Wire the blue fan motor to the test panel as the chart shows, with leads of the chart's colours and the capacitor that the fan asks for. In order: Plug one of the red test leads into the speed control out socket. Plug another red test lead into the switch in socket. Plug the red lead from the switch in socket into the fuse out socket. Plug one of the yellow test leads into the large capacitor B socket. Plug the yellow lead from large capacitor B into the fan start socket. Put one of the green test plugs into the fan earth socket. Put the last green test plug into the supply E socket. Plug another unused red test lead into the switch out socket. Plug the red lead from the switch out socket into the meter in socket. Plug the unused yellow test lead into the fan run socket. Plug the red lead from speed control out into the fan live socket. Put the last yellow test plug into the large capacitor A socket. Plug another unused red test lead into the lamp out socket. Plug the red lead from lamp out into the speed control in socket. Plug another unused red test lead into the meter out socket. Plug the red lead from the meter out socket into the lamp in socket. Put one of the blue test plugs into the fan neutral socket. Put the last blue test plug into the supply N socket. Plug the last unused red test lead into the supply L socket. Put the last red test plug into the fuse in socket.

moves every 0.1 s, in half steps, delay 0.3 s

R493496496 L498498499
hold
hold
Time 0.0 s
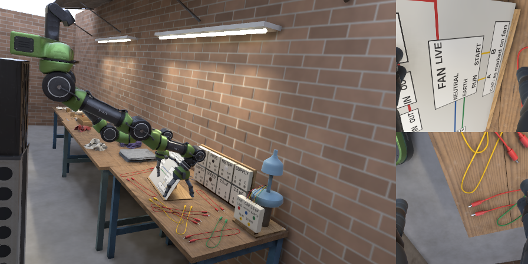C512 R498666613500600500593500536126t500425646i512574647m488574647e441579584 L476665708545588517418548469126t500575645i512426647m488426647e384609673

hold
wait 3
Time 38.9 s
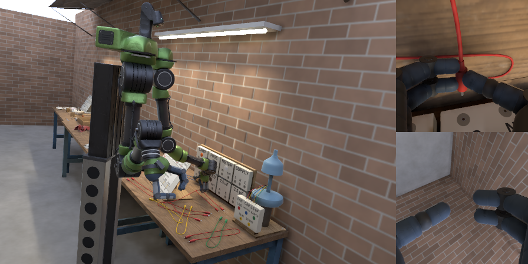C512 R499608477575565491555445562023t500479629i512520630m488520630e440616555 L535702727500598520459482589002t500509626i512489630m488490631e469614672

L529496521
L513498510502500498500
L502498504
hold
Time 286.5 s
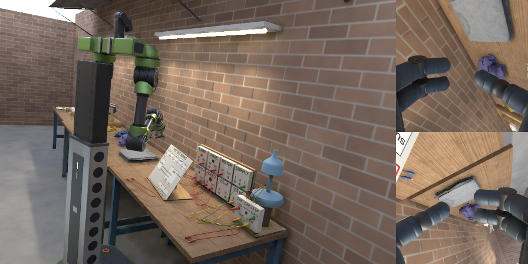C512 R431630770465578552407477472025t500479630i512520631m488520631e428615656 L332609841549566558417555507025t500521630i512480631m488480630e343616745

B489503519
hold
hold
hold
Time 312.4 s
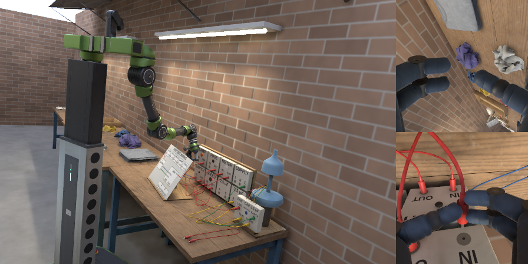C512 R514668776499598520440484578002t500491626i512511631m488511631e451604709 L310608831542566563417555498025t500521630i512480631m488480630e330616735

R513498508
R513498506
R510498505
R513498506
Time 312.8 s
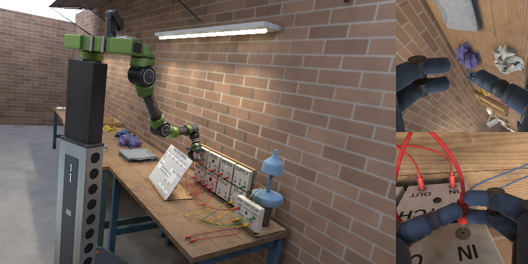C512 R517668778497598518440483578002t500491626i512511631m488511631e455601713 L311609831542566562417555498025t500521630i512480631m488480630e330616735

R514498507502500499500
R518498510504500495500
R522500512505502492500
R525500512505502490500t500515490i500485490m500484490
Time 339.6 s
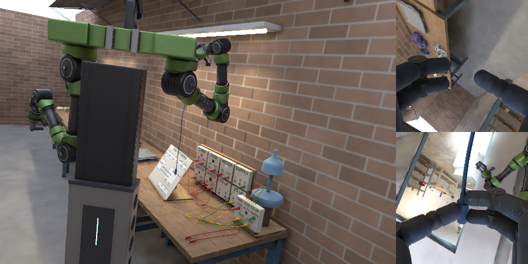C512 R481498656421558517509538408002t500491626i512511630m488510631e536556642 L305608650504566575429555456025t500521630i512480631m488480630e371616578

hold
hold
hold
hold
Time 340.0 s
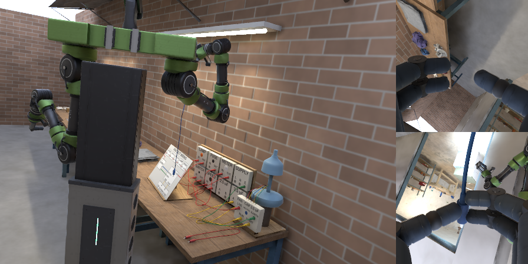C512 R481498656421558517509539408002t500491626i512511630m488510631e536556642 L305608650504566575429555456025t500521630i512480631m488480630e371616578

hold
hold
hold
hold
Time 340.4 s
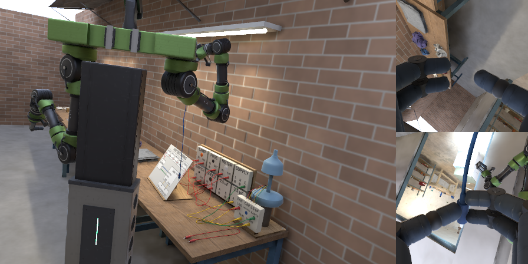C512 R481498656421558517509538408002t500491626i512511630m488510631e536556642 L305608650504566575429555456025t500521630i512480631m488480630e371616578

hold
hold
hold
hold
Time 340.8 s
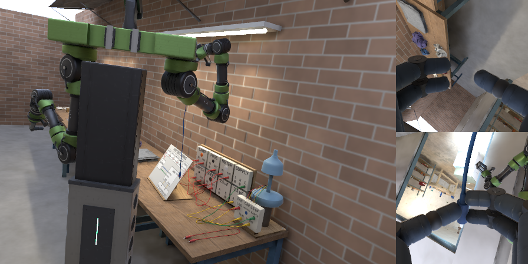C512 R481498656421558517509539408002t500491626i512511630m488510631e536556642 L305608650504566575429555456025t500521630i512480631m488480630e371616578

hold
hold
hold
hold
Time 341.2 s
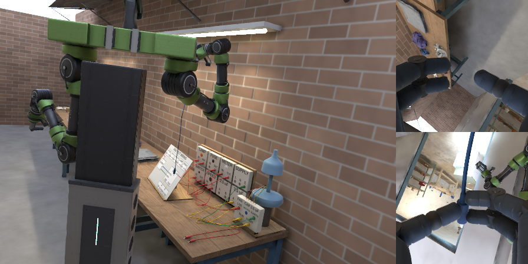C512 R481498656421558517509538408002t500491626i512511630m488510631e536556642 L305608650504566575429555456025t500521630i512480631m488480630e371616578

hold
hold
hold
hold
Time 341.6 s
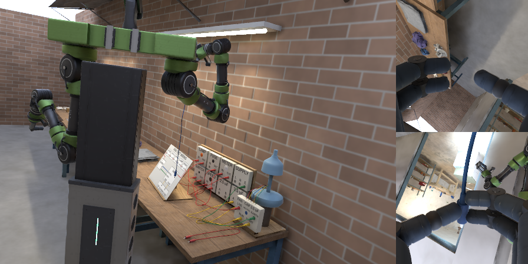C512 R481498656421558517509538408002t500491626i512511630m488510631e536556642 L305608650504566575429555456025t500521630i512480631m488480630e371616578

hold
hold
hold
hold
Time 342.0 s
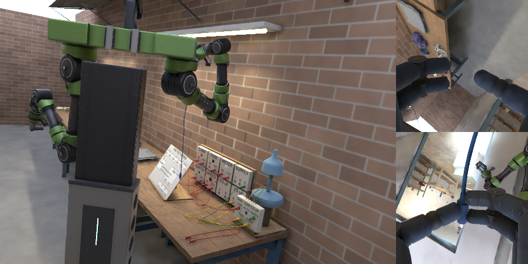C512 R481498656421558517509539408002t500491626i512511630m488510631e536556642 L305608650504566575429555456025t500521630i512480631m488480630e371616578

hold
hold
hold
hold
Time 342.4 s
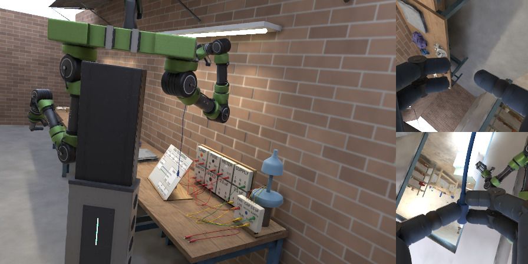C512 R481498656421558517509539408002t500491626i512511630m488510631e536556642 L305608650504566575429555456025t500521630i512480631m488480630e371616578

hold
hold
hold
hold
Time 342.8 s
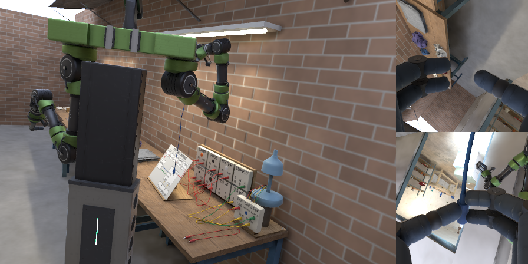C512 R481498656421558517509538408002t500491626i512511630m488510631e536556642 L305608650504566575429555456025t500521630i512480631m488480630e371616578

hold
hold
hold
hold
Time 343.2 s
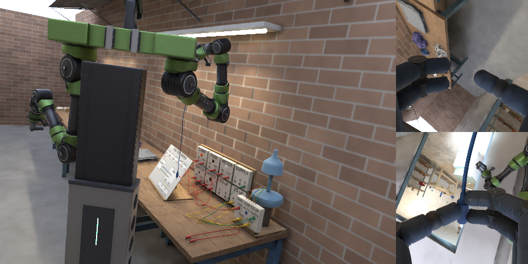C512 R481498656421558517509539408002t500491626i512511630m488510631e536556642 L305608650504566575429555456025t500521630i512480631m488480630e371616578

hold
hold
hold
hold
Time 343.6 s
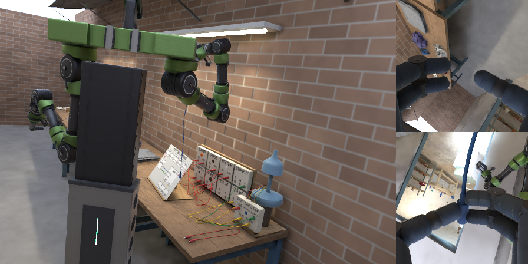C512 R481498656421558517509539408002t500491626i512511630m488510631e536556642 L305608650504566575429555456025t500521630i512480631m488480630e371616578

hold
hold
hold
hold
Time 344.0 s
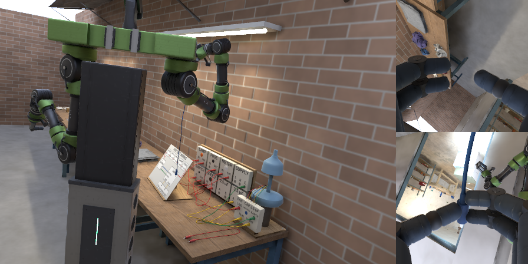C512 R481498656421558517509539408002t500491626i512511630m488510631e536556642 L305608650504566575429555456025t500521630i512480631m488480630e371616578

hold
hold
hold
hold
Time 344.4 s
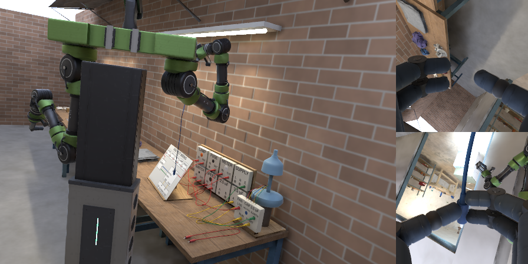C512 R481498656421558517509538408002t500491626i512511630m488510631e536556642 L305608650504566575429555456025t500521630i512480631m488480630e371616578

hold
hold
hold
hold
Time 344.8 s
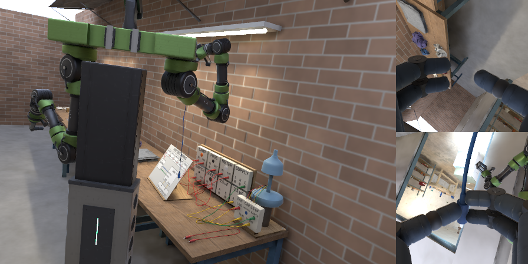C512 R481498656421558517509538408002t500491626i512511630m488510631e536556642 L305608650504566575429555456025t500521630i512480631m488480630e371616578

hold
hold
hold
R494516504491498514500
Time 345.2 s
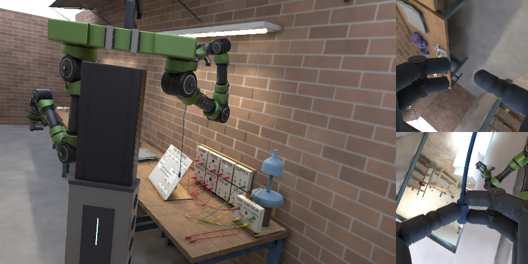C512 R481498656421558517509539408002t500491626i512511630m488510631e536556642 L305608650504566575429555456025t500521630i512480631m488480630e371616578

R489538514479498529500
R479568527468496541500
R469588535464496548500
R464606540460496548500
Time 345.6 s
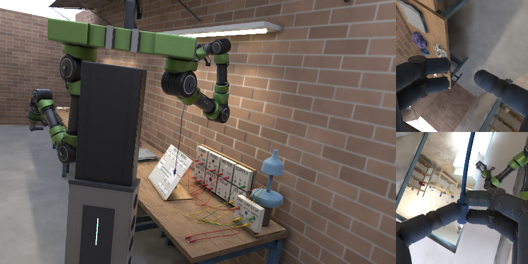C512 R481499657419556515508537407002t500491626i512511630m488510631e534561641 L305608650504566575429555456025t500521630i512480631m488480630e371616578

R460614542460498548500
R458622542458502546500
R458628542458504544500
R463628534456504542500
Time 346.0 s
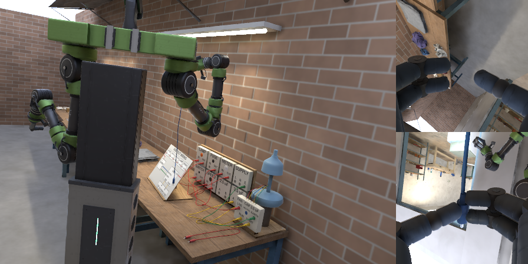C512 R476513663406535503503518402002t500491626i512511630m488510631e520585631 L305608650504566575429555456025t500521630i512480631m488480630e371616578

R473628523458506542500
R494630496458508538500t500514491i500487492m500486491
R517632469457512534500
R543626434461516530500
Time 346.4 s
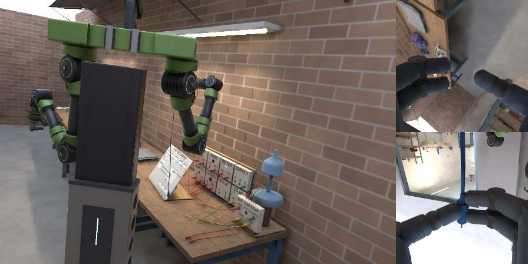C512 R469533669400510499500494400002t500491626i512511630m488510631e504604613 L305608650504566575429555456025t500521630i512480631m488480630e371616578

R564618409463522528500t500515490i500486492m500485491
R580610395467526523500t500517488i500484490m500483489
R585604392469530519500t500518486i500482489m500481488
R586596396471532515500
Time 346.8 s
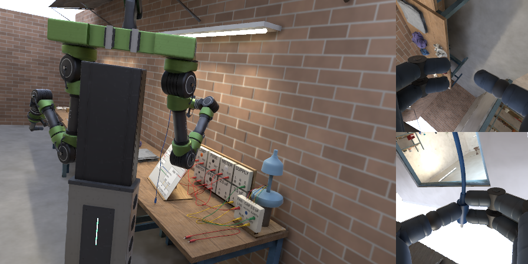C512 R472554665401490507497470405002t500491626i512511630m488510631e493614587 L305609650504566575429555456025t500521630i512480631m488480630e371616578

R584590404474534511500
R580582411476536507500
R578576415478536503500
R579576421476540499500
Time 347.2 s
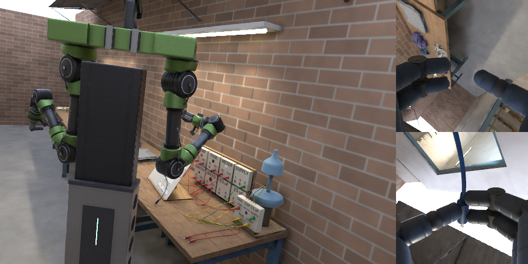C512 R486571648405482527485452413002t500491626i512511630m488510631e478616568 L305608650504566575429555456025t500521630i512480631m488480630e371616578

R581578423474544493500
R589582424467552487500
R597586422463560484500
R601596422453562482500
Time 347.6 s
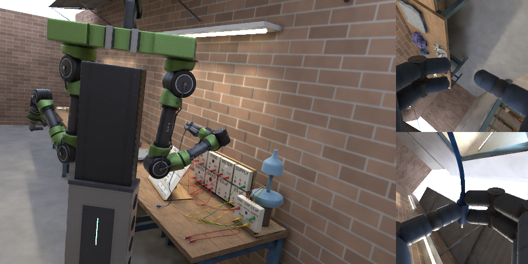C512 R499584635414485549468441426002t500491626i512511630m488510631e466614566 L305609650504566575429555456025t500521630i512480631m488480630e371616578

R603606422445560482500
R605616421435552483500
R607622423429546487500
R609624427428540491500
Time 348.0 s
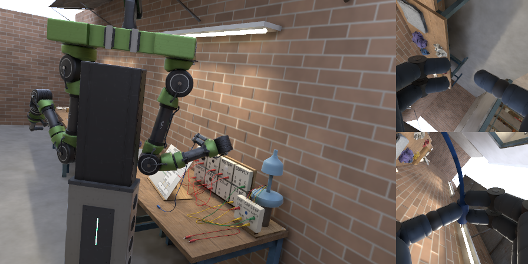C512 R515599624435504576442432455002t500491626i512511630m488510631e460613572 L305608650504566575429555456025t500521630i512480631m488480630e371616578

R611626435430536497500
R612630445432532499500
R610634457434530501500
R607640475436528499500
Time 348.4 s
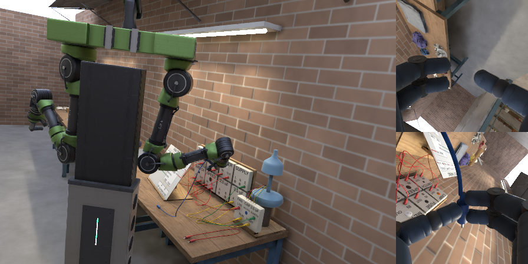C512 R530617614455534583432427494002t500491626i512511630m488510631e462614574 L305609650504566575429555456025t500521630i512480631m488480630e371616578

R604644492438526497500
R601646514440522493500
R599644532441518486500
R596640548441516480500
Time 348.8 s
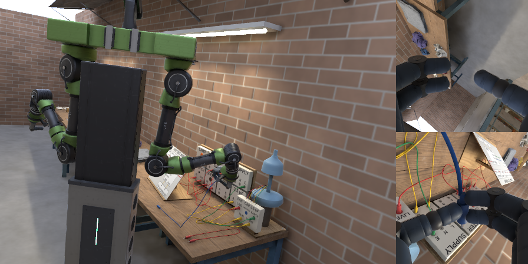C512 R549643606470565570436432536002t500491626i512511630m488510631e473615571 L305608650504566575429555456025t500521630i512480631m488480630e371616578

R593634560441514474500
R585618562443514468500
R575602559446512462500
R562580549450510456500
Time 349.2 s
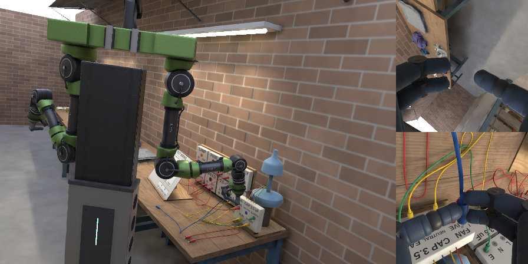C512 R565668610480586547438452562002t500491626i512511630m488510631e484616572 L305608650504566575429555456025t500521630i512480631m488480630e371616578

R548562542454506454500
R531536529468504465500
R517516515483502479500
R506502504t500516488i500485490m500483489
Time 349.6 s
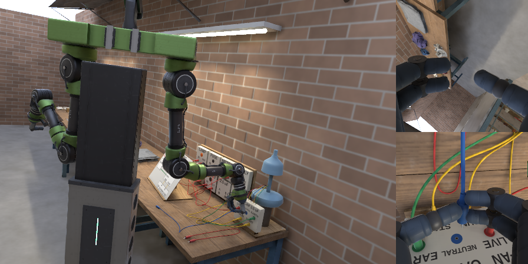C512 R577686618501598519437486576002t500491626i512511630m488510631e493615578 L305608650504566575429555456025t500521630i512480631m488480630e371616578

Rt500513492i500488493m500486492
hold
hold
hold
